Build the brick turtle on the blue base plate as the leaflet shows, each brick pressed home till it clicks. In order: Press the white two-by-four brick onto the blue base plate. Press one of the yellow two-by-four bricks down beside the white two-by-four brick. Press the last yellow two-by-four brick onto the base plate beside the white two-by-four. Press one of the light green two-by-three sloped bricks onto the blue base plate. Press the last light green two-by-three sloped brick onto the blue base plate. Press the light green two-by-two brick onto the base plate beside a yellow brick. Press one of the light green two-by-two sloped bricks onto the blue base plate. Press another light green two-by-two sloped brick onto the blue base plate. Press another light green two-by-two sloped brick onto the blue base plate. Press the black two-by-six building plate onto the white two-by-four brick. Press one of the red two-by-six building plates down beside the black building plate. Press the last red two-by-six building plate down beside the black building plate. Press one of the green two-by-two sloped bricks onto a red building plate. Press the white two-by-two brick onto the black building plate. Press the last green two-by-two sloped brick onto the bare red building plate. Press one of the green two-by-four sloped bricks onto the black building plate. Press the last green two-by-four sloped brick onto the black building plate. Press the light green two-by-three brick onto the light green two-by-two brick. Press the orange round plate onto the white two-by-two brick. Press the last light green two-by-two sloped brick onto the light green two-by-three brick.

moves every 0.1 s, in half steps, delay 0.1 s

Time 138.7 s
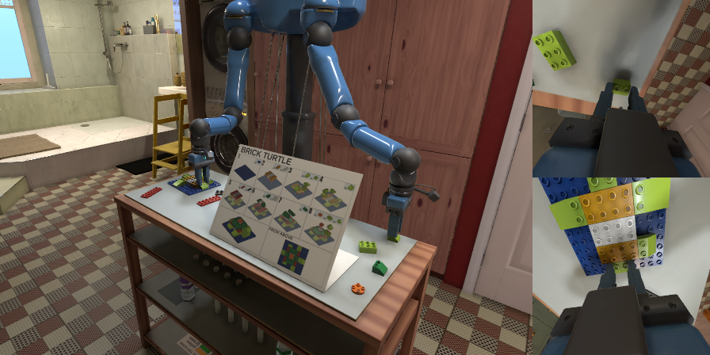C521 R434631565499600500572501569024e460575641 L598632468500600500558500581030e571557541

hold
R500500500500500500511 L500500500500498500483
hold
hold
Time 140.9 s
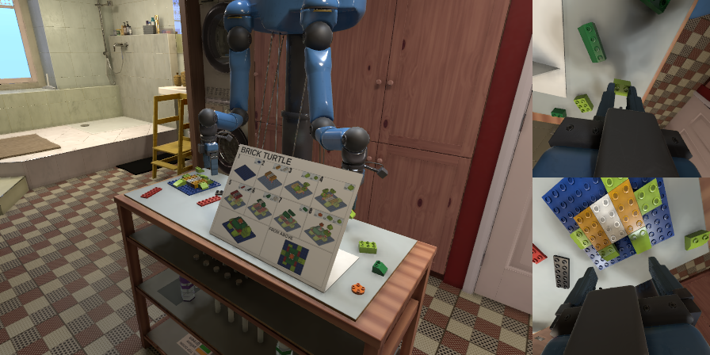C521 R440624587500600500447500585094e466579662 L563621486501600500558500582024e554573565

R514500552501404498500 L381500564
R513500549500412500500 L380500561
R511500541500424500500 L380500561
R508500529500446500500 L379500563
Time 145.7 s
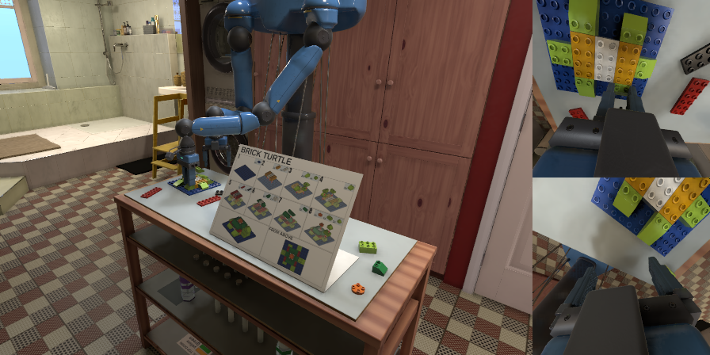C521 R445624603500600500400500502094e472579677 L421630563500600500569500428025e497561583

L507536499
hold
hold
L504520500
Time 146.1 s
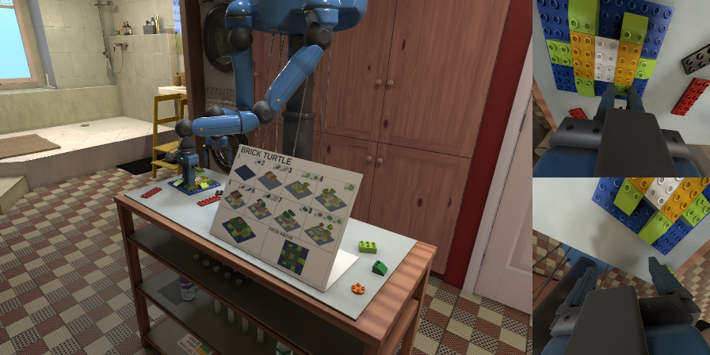C521 R445624604500600500400500502094e472579677 L421631563499600501569501428024e496560583

L503504499501500498510
L502502501
L502500501
hold
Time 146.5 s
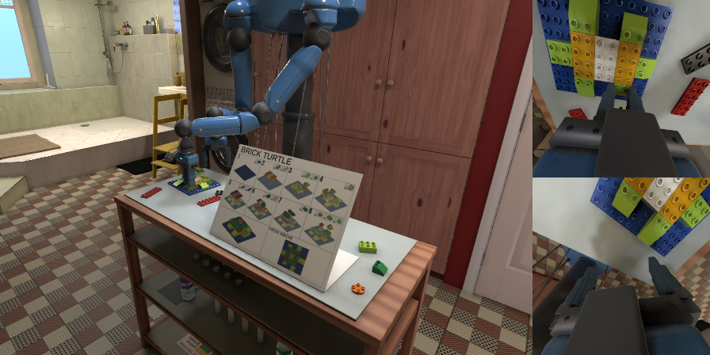C521 R444625603500600500400500502094e472579677 L421631563501600501569500428025e497561583

hold
L501492498498498499500
L504484497498494499500
L513476493500480500500
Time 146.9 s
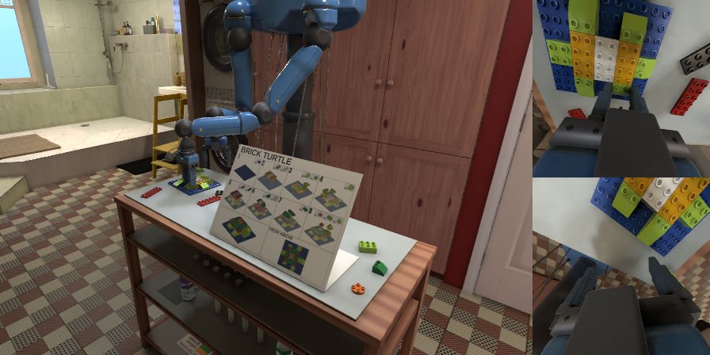C521 R444624603500600500400500502094e472579677 L421630563501600501569500428034e497561583

L526474484500460500540
L542480474500436500540
L555488467500418500540
L563494464500406500540
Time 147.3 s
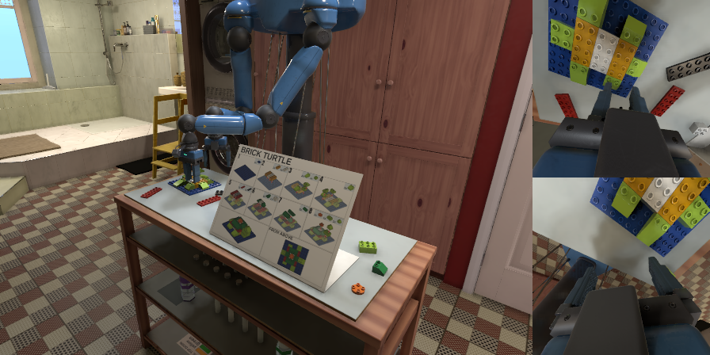C521 R444624603500600500400500502094e472579677 L426625559500600501588500452034e503565583

R501500498 L564498461498400499540
R504500488 L565502459498400499537
R509500473 L567502460500404500500
R517498448 L575502457500418500500
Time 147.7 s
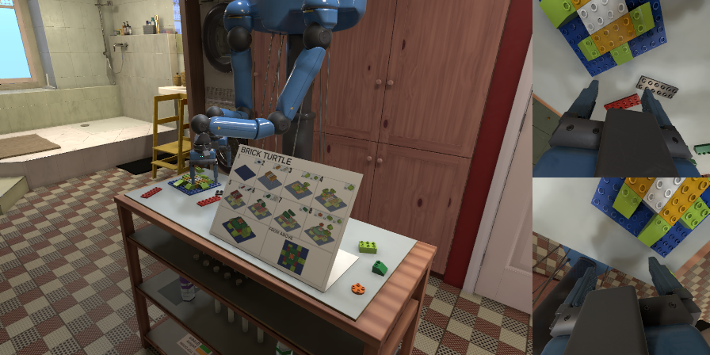C521 R445624603500600500400500502094e472579676 L439624552500600500599500514078e514571582

R525498423 L585502451500436500500
R531500402 L597502444501460498500
R537500391 L606504439499480497500
R538498387 L612506437498492499500
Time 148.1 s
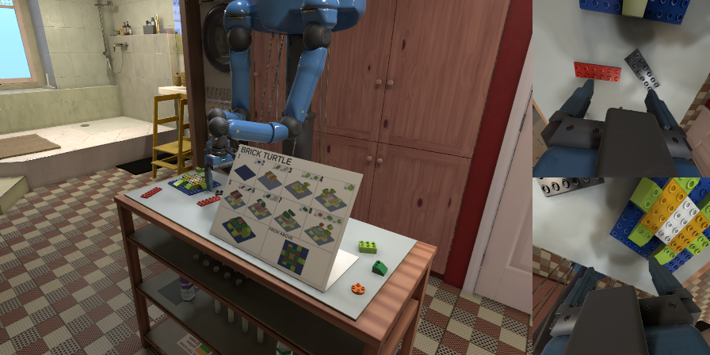C521 R449624589500600500400500502094e467579663 L456625542499600500576500565094e527575582

R537500389 L614506438
R532502404 L604504444
R526506421 L589502453
R517510448 L562502466
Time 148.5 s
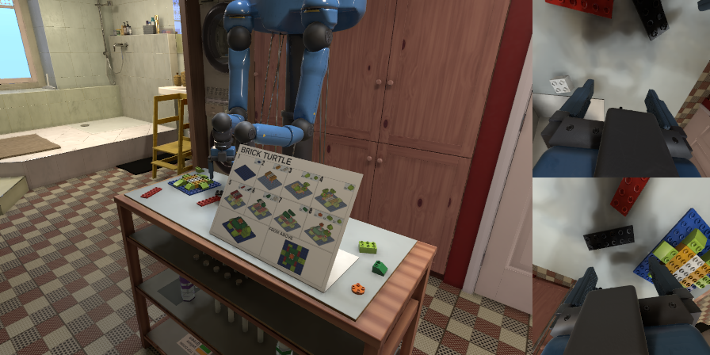C521 R458625563500600500400500502094e466575641 L483626527499600500571500570094e538578584

R508512470 L535502479
R504512488 L515500492
R501508498
R499504502
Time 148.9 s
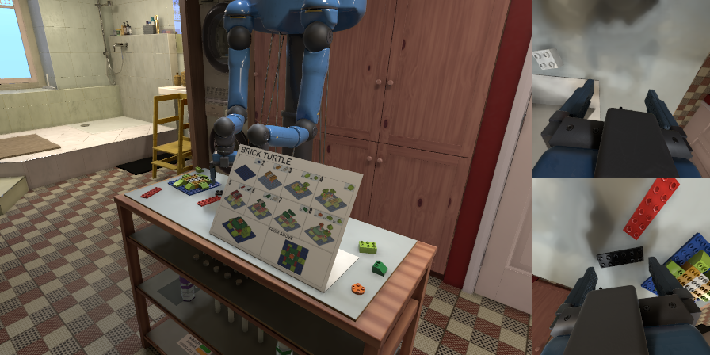C521 R460627554500600500400500502094e466573634 L493626522500600500572500570094e541578585

L500500500
hold
hold
hold
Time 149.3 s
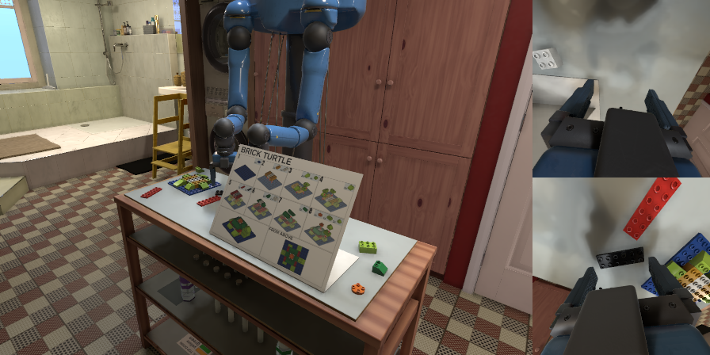C521 R460628555500600500400500502094e466573634 L493626522500600500572500569094e541578585

R501508498500498500500
R502520496
R502528496
R501530498
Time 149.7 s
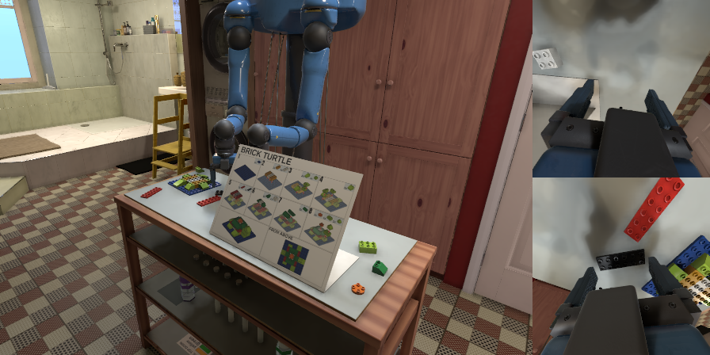C521 R460630554500600500400500501094e466573634 L493626522500600500572500569094e541578585

R501522498
R500514500
R500506500
hold
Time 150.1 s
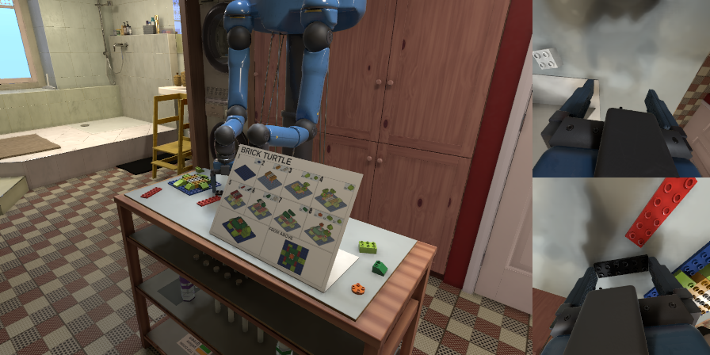C521 R461635554500600500400500501094e466573633 L493626521500600500572500569094e541578585

R500500500500500500483
hold
hold
hold
hold
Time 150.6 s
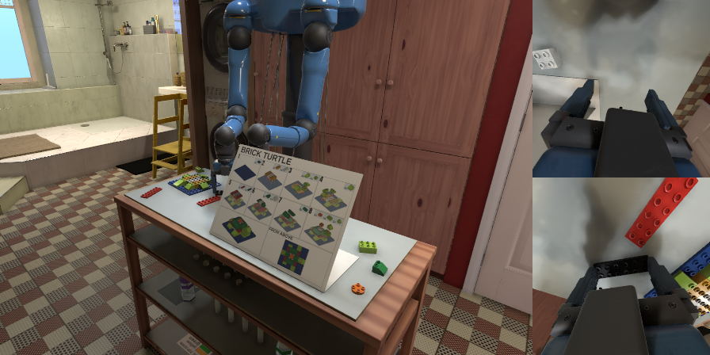C521 R461635554500600500400500501089e466573633 L493626521500600500572500569094e541578585

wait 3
R500494500
R499486502
R494474504500498500500
R487466509500492500500
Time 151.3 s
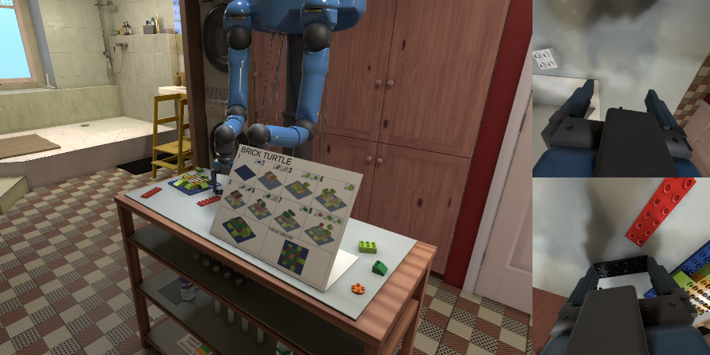C521 R460634554500600500400500501089e466573634 L493626521500600500572500569094e541578585

R471462519500482500500
R454464529500472500500
R432470542500460500500
R414478551502450501500
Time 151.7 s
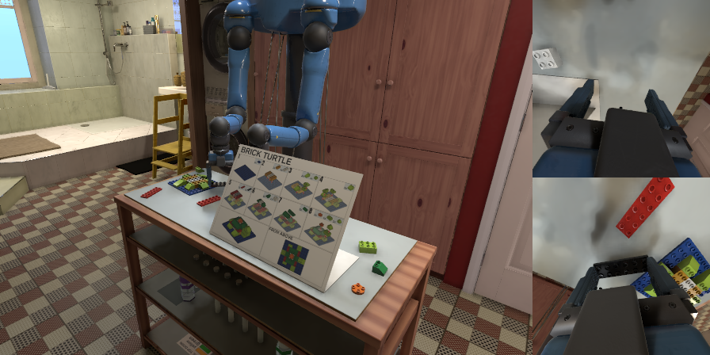C521 R454626558500600500401500488089e464574637 L493626521500600500572500569094e541578585

R404488557502444501500
R403500559502442501500
R417506550500450500500
R436508539499460502500
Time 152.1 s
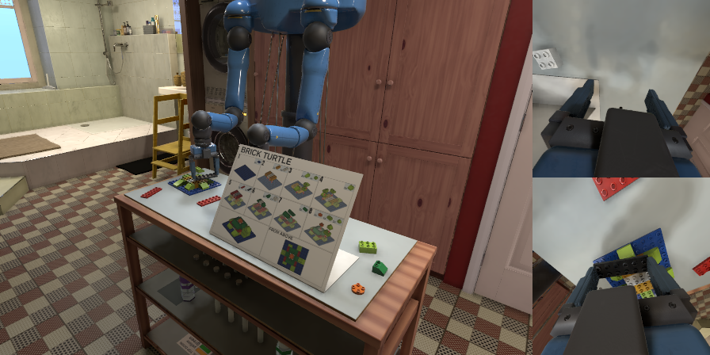C521 R434623570501600500414501449089e460576644 L493626522500600500572500569094e541578585

R455510527501472503500
R473510518501484503500
R487508507500492500500
R497506501500498500500
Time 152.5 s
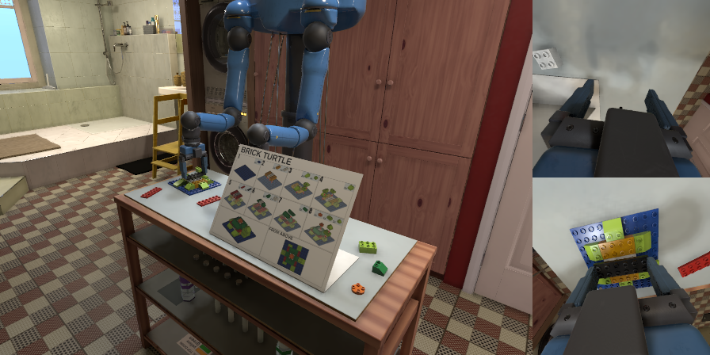C521 R423625576500600500427500431089e458576647 L493626522500600500572500569094e541578585

hold
hold
hold
hold
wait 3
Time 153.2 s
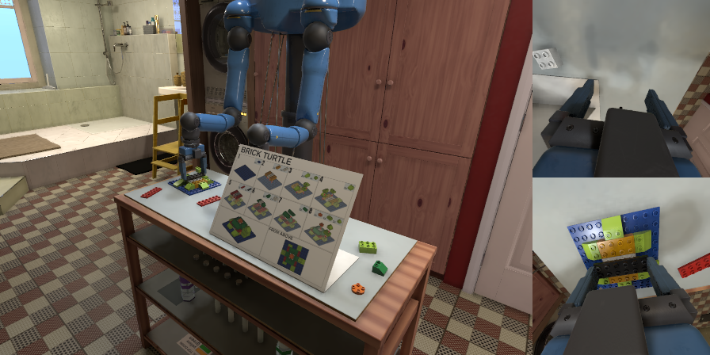C521 R423626576500600500428500431089e458576647 L493626522500600500572500569094e541578585

R502506501
R503512504500498500500
R503510504
R502508501
R502514501
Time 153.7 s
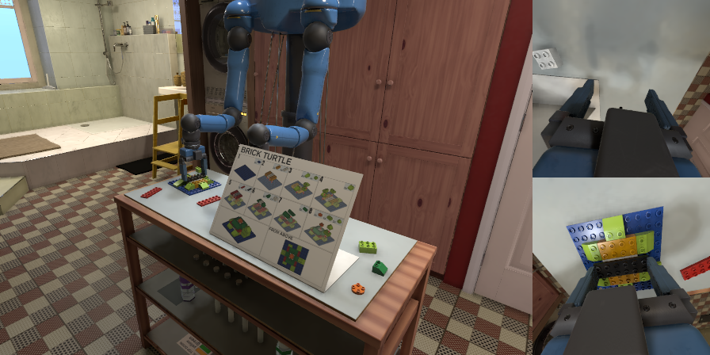C521 R423628577500600500429500430089e459577648 L493626521500600500572500569094e541578585

R501524503
R502536505
R502544505
R502546505
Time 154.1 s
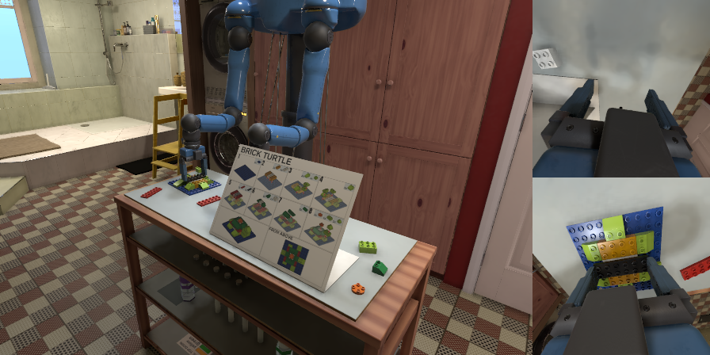C521 R423628577500600500429500430089e458576648 L493626522500600499572501569094e541578585

hold
hold
R503524504
R502506501
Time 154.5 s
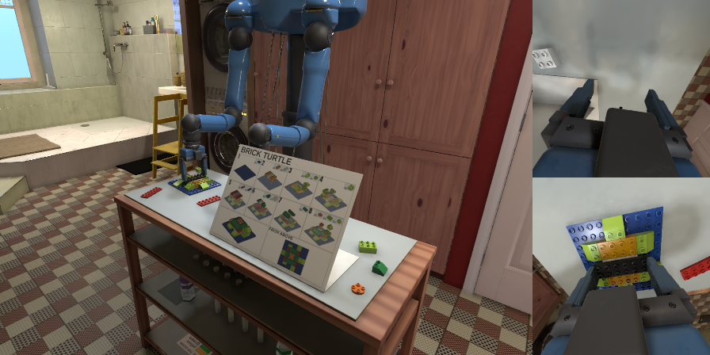C521 R423628577500600500429500430089e458576647 L493626522500600499572501569094e541578585

R502498501
R502494501
R502492501
hold
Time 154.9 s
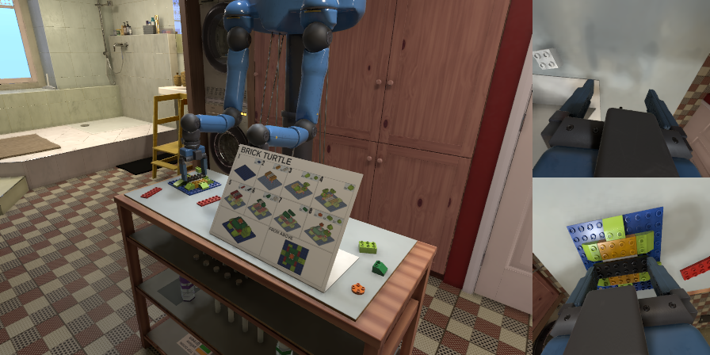C521 R424628577500600501429501430089e459577648 L493626521500600500572500569094e541578585

hold
hold
hold
hold
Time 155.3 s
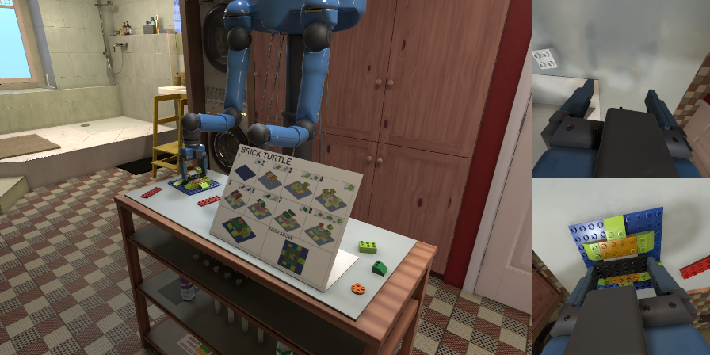C521 R424627577500600500429500430089e459577648 L493626522500600500572500569094e541578585

hold
hold
R500502500
R498506499
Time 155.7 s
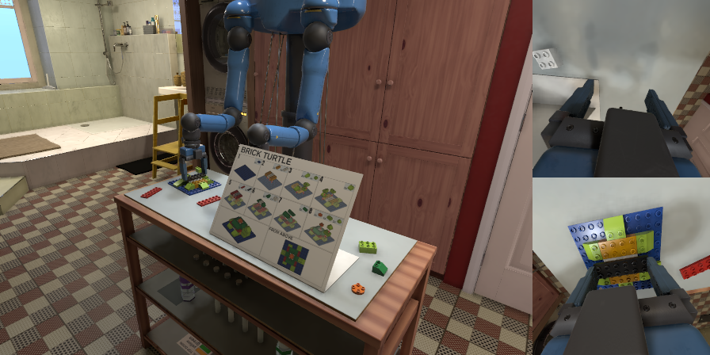C521 R424627577500600500429500430089e459577648 L493626522500600500572500569094e541578585

R498508499
R498508499
R502514501
R501524503
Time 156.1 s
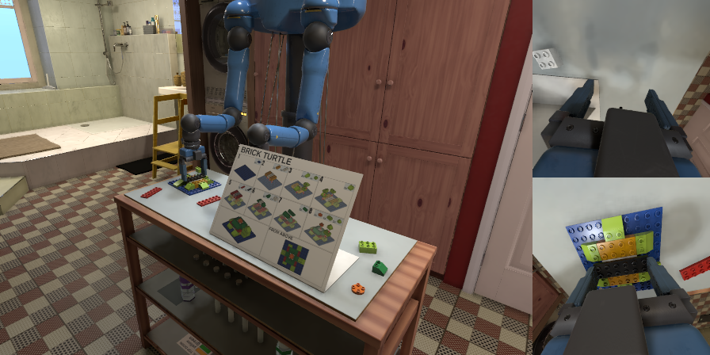C521 R423628577500600500429500430089e459577648 L493626522500600500572500569094e541578585

R502536505
R501544507
R501546507
hold
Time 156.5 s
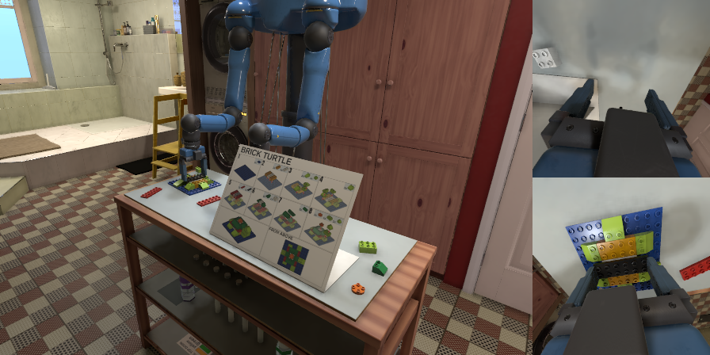C521 R423628576500600500429500430089e458576647 L493626522500600499572501569094e541578585

hold
hold
R502526505
R501506503
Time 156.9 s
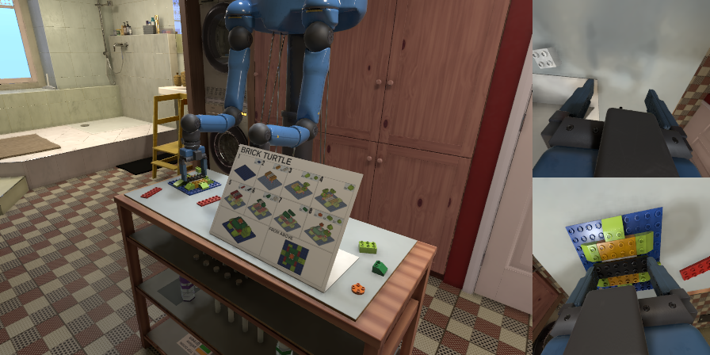C521 R423628576500600500429500430089e458576647 L494626522500600499572501569094e541578585

R502498501
R502494501 L498498499
R502494501
hold
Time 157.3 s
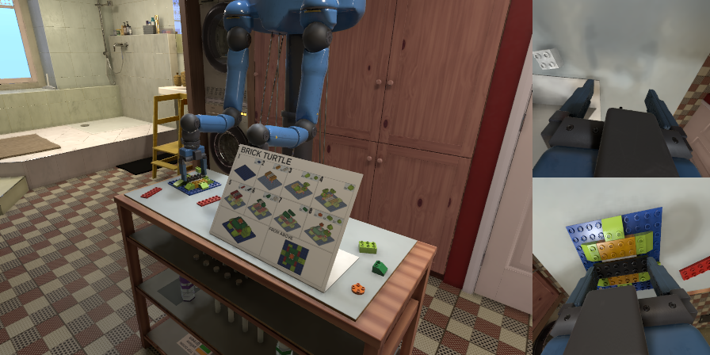C521 R423628576500600500429500430089e459577648 L492626521500600500572500569094e541578585

hold
hold
hold
hold
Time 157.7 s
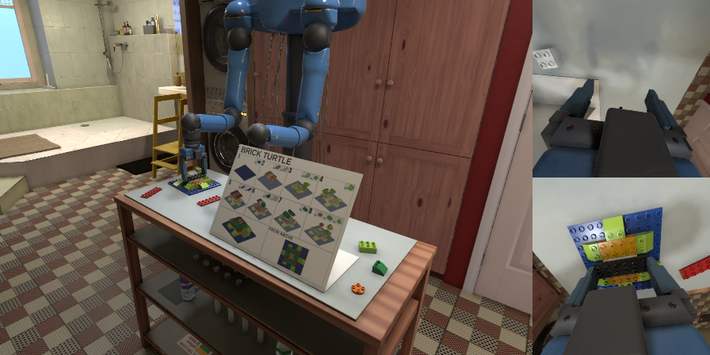C521 R424627577500600500429500430089e459577648 L493626522500600500572500569094e541578585

hold
hold
hold
R499504502
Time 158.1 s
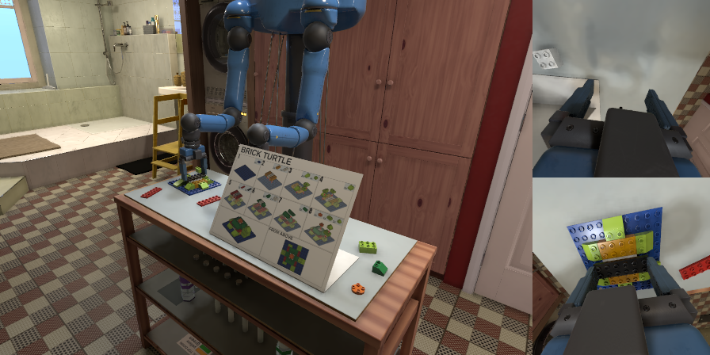C521 R423627577500600500429500430089e459577648 L493626521500600500572500569094e541578585

R500506500
R501508498
R503514499
R503524504
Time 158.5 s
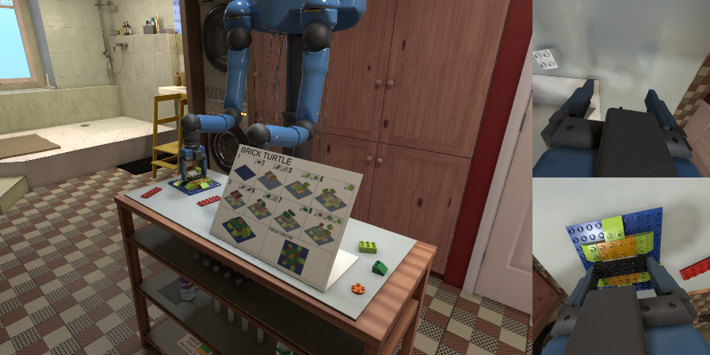C521 R423628576500600500428500430089e459577648 L493626522500600500572500569094e541578585

R502534505
R501544507
R501546507
hold
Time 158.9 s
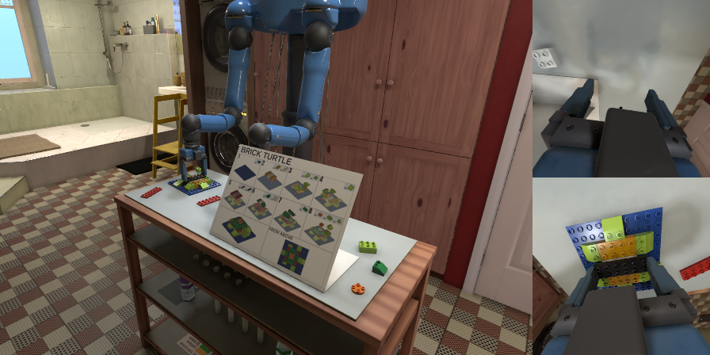C521 R423628576500600500429500430089e458576647 L493626522500600499572501569094e541578585

hold
R502524505
R501506503
R502498501
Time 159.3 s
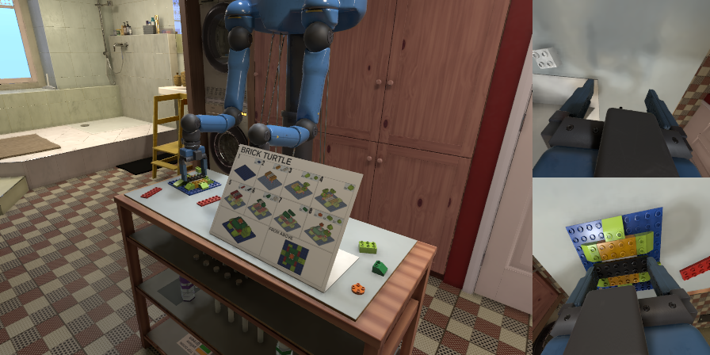C521 R423628576500600500429500430089e458577647 L493626522500600500572501570094e541578585

R502494501
R502492501
hold
hold
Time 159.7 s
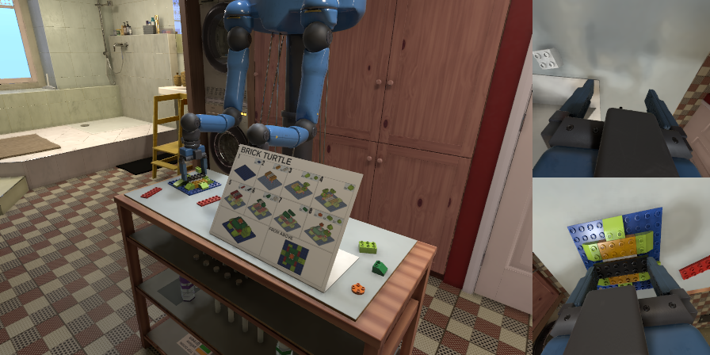C521 R424627577500600500429500430089e459577648 L493626521500600500572500569094e541578585

hold
hold
hold
hold
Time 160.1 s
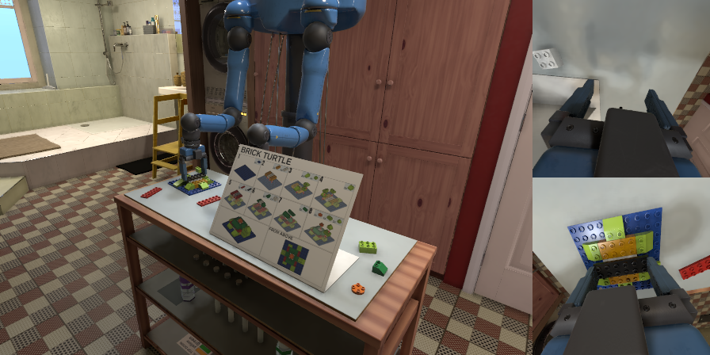C521 R423627576500600500429500430089e459577648 L493626521500600500572500569094e541578585

hold
R500504500
R500506500
R500504500
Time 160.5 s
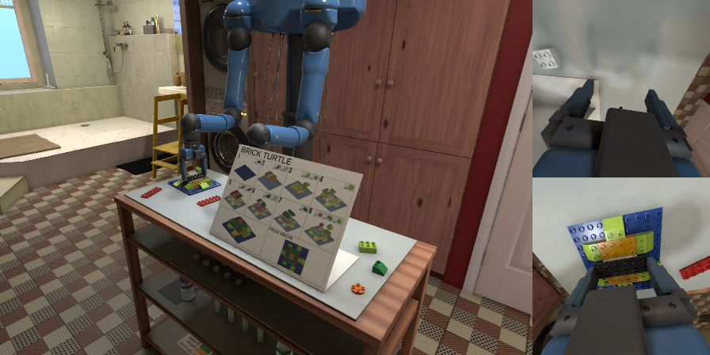C521 R424628577500600500429500430089e459577648 L493626521500600500572500569094e541578585

hold
hold
hold
R500502500
R500504500
